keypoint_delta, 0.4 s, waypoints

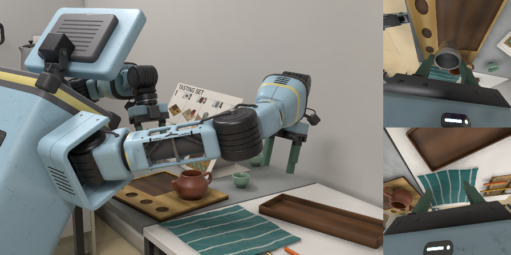R 223 429 1326, -20 97 -16, 61 -1 -79, 75. L -113 433 1525, 16 95 -28, 85 1 52, 61. Base. Camera 579, 0 24 97, 100 0 0

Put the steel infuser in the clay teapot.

R500500499500499501500500501 L606488431492501510531500505 B500500500
